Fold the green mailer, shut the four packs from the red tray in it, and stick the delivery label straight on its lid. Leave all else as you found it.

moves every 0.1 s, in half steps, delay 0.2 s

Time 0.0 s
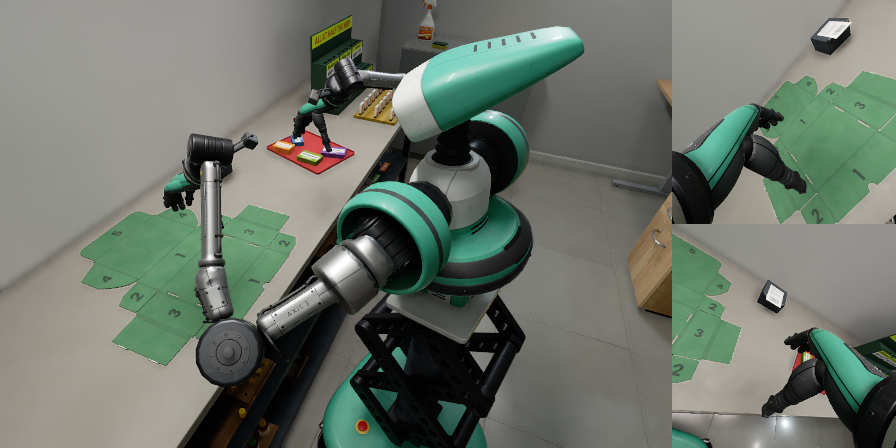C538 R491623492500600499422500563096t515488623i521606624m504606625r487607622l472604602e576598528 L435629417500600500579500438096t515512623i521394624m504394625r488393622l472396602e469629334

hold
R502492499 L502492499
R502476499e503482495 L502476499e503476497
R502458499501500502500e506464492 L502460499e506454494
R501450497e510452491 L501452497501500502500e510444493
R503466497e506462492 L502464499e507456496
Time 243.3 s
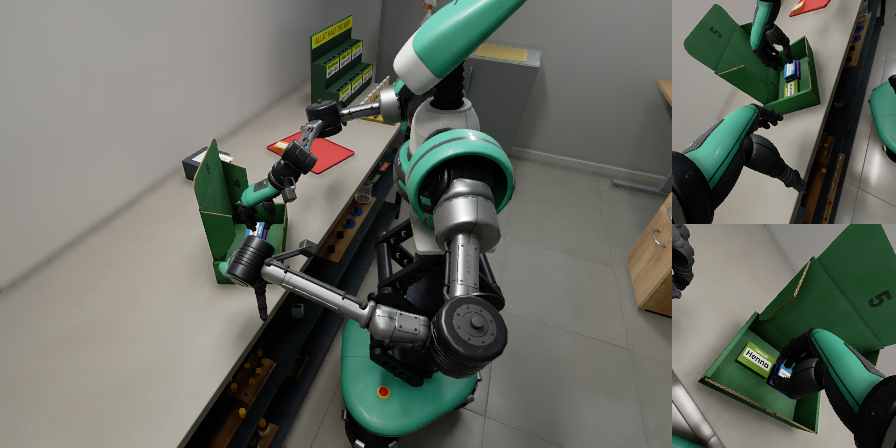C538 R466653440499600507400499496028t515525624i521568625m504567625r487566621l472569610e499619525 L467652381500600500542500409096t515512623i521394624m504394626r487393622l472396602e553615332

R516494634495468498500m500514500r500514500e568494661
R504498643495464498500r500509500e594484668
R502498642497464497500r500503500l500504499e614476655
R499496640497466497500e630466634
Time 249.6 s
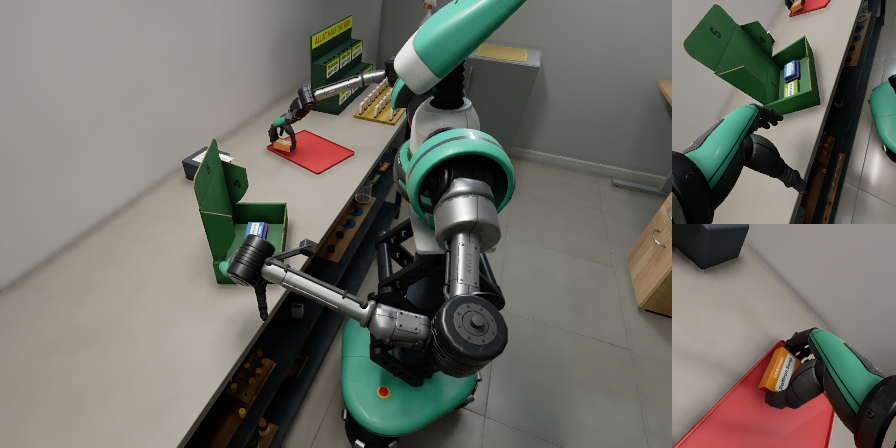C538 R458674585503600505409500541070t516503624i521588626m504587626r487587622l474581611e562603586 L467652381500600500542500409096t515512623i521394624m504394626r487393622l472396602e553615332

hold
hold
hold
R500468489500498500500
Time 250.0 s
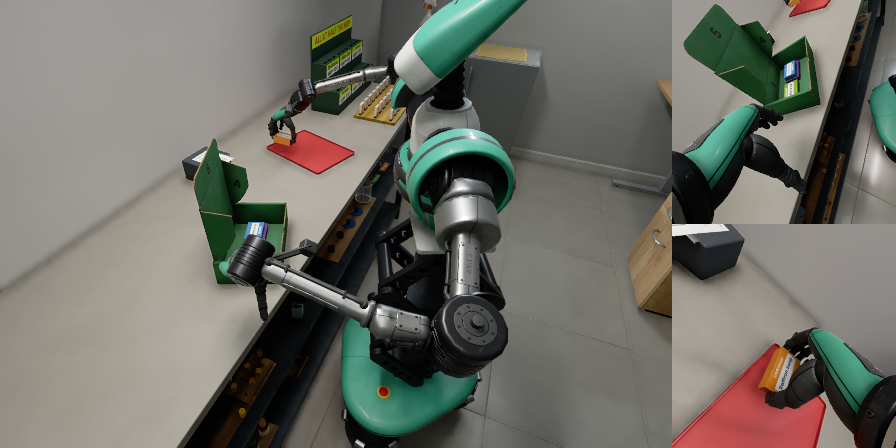C538 R458669585502600504409500541070t516503624i521588626m504587626r487587622l474581611e562602586 L467652381500600500542500409096t515512623i521394624m504394626r487393622l472396602e553615332

R504438471500492500500
R510440433500482500500
R518466394497472499500
R519480374497466499500
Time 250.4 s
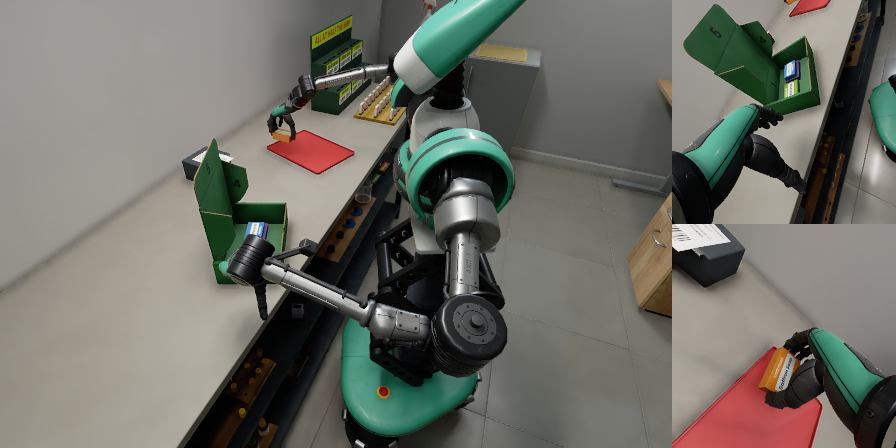C538 R459661582502600505407500538070t515503624i521587626m504587626r487587622l474581611e564599586 L467652381500600500542500409096t515512623i521394624m504394626r487393622l472396602e553615332

R518484371497464499500
R520486370497464499500
R520486370496464499500
R520486370496464499500
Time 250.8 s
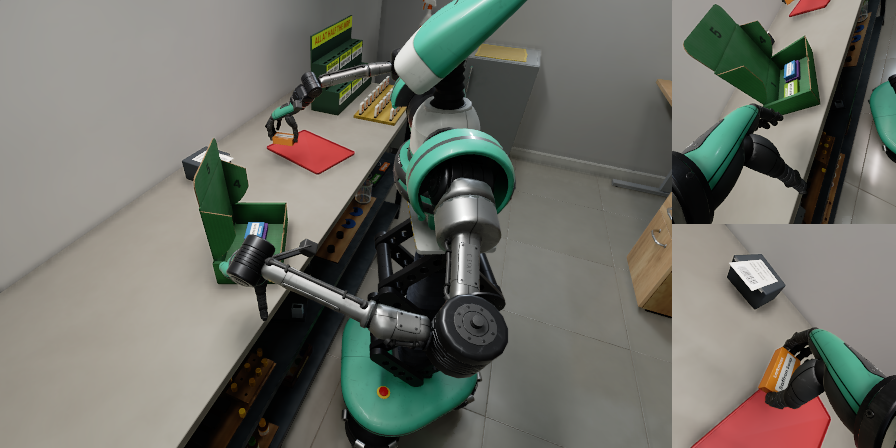C538 R462657556501600504401501514070t515503624i521587626m504587626r487587622l474581611e564600586 L467652381500600500542500409096t515512623i521394624m504394626r487393622l472396602e553615332

R520484370498464501500e460518495
R520486370498464501500
R518484371497466499500
R520488370495466498500
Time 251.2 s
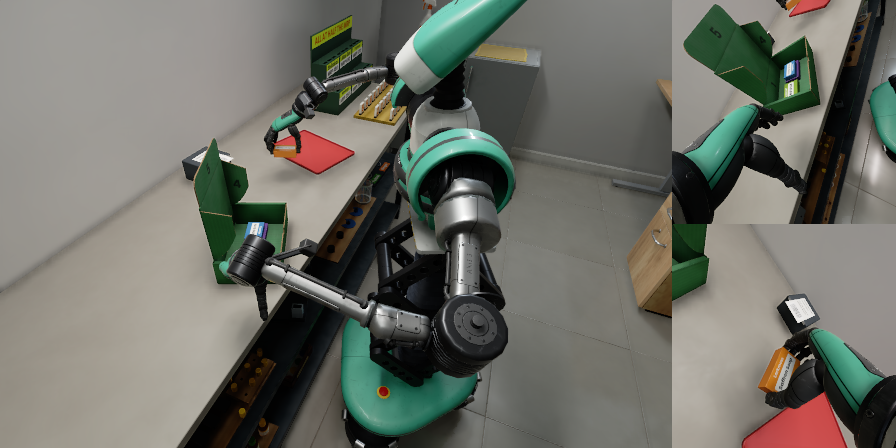C538 R467654529500600503401500489070t515503624i521588626m504587626r487587622l474581611e556603585 L467652381500600500542500409096t515512623i521394624m504394626r487393622l472396602e553615332

R518486371496466499500
R516486371498472501500e415532464
R512488373498480501500e404532451
R504494375500496500500e397536437
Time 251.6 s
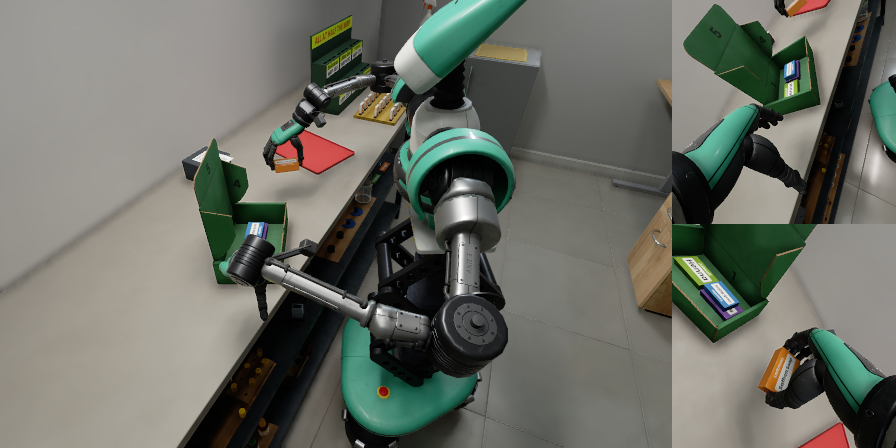C538 R471651502500600501406501465070t515503624i521588626m504587626r487587622l474581611e540611580 L467652381500600500542500409096t515512623i521394624m504394626r487393622l472396602e553615332

R500500379500512500500e391536414
R494502381503524501500e390530395
R494504381503528501500e398526379
R493504379503530501500e409518369
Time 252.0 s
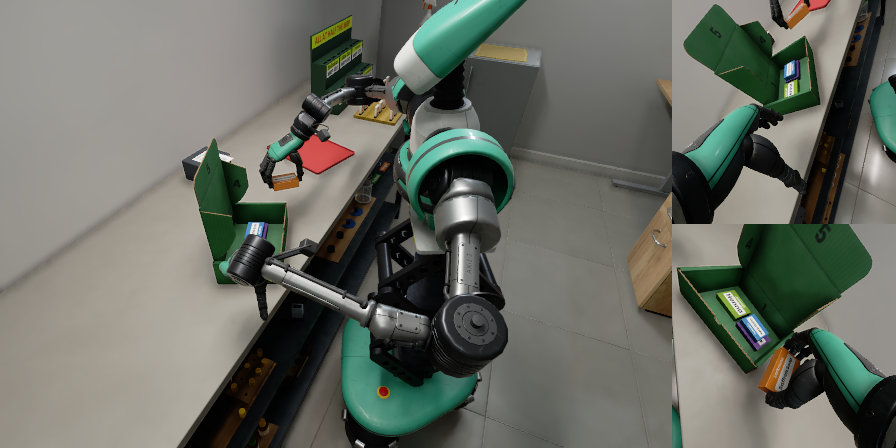C538 R472650477500600501406501465070t515503624i521588626m504587626r487587622l474581611e518618563 L467652381500600500542500409096t515512623i521394624m504394626r487393622l472396602e553615332

R492504382503530501500e424510364
R486506388503526503500e442504368
R476508398503522503500e461502378
R464512422501514502500e477498406
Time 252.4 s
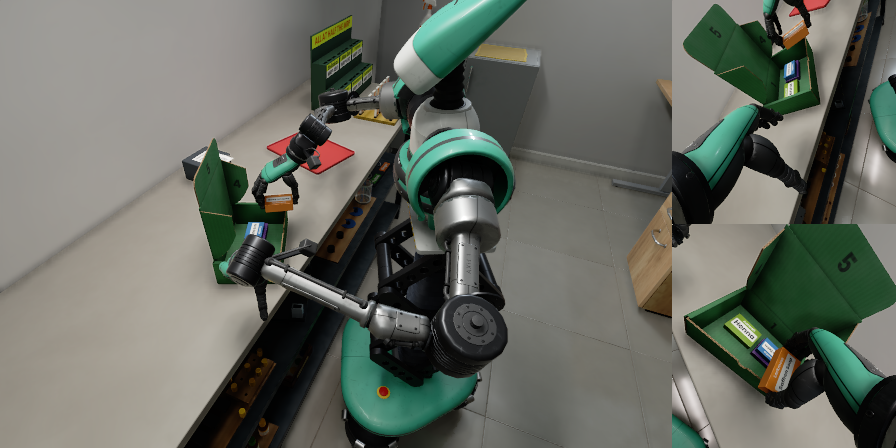C538 R470651453501600504401501486070t515503624i521588626m504587626r487587622l474581611e502620536 L467652381500600500542500409096t515512623i521394624m504394626r487393622l472396602e553615332

R452516443500506500500
R445518460498502501500
R446518468
R465510480
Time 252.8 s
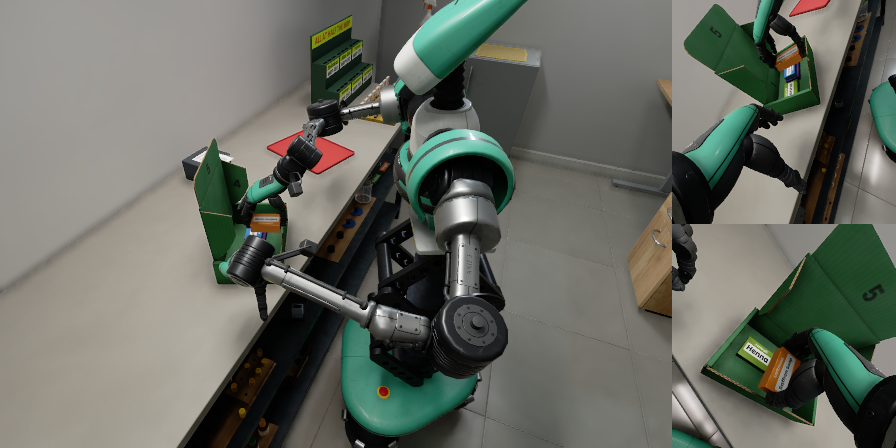C538 R462654437501600506400501496070t515503624i521588626m504587626r487587622l474581611e499620519 L467652381500600500542500409096t515512623i521394624m504394626r487393622l472396602e553615332

hold
hold
hold
R499500503
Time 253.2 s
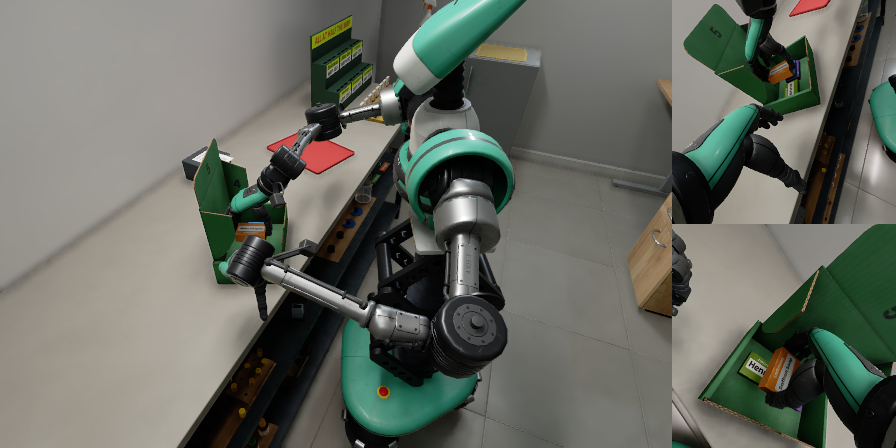C538 R456656434500600505400500496070t515503624i521588626m504587626r487587622l474581611e498620517 L467652381500600500542500409096t515512623i521394624m504394626r487393622l472396602e553615332

hold
R496516499
R489546498
R489568498
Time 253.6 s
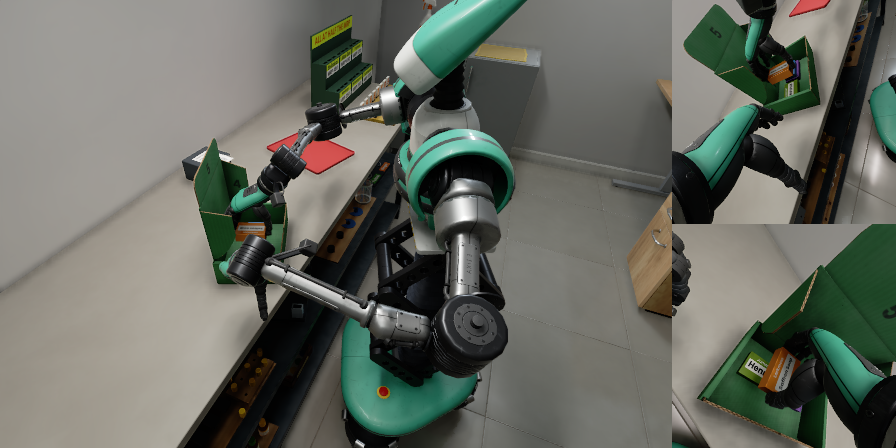C538 R456656434500600505400500496070t515503624i521588626m504587626r487587622l474581611e499620517 L467652381500600500542500409096t515512623i521394624m504394626r487393622l472396602e553615332

R491576499e509524497
R496562501
R501538502
R503522501
